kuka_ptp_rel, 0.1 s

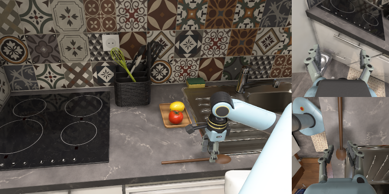R joints -9 47 130 49 -108 164, 294 -359 35, 0 0 -100, 71 -70 0, 40. L joints 14 22 97 52 -60 -19, 593 258 73, 70 -47 -55, -42 -88 21, 104. Torso joints 529. Camera 88 289 718, 52 -65 -56, -78 -63 1

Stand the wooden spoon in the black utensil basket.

R: PTP_REL {A1 -0.03, A2 -0.36, A3 -0.28, A4 -0.42, A5 0.06, A6 -0.38}
